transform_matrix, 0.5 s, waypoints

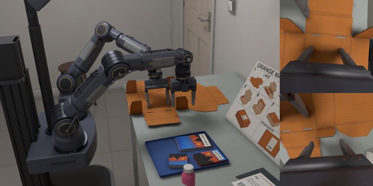R 593 -165 54, 0 0 -100, 100 -5 0, 80. L 495 -68 17, -1 -43 -90, -100 4 0, 85. Base. Camera 238 -1474 733, 11 90 -42, 99 -15 -6
right matrix: 0.049 0.999 0.004 0.593 0.999 -0.049 0.003 -0.165 0.003 0.004 -1.000 0.054; gripper: 0.080
left matrix: -0.035 -0.999 -0.015 0.495 -0.903 0.038 -0.427 -0.068 0.428 -0.002 -0.904 0.017; gripper: 0.085
base: 0.000 0.000 0.000

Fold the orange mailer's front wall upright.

right matrix: 0.030 1.000 0.004 0.594 1.000 -0.030 0.001 -0.164 0.001 0.004 -1.000 0.053
left matrix: -0.029 -0.999 -0.013 0.494 -0.904 0.032 -0.425 -0.067 0.426 -0.001 -0.905 0.003
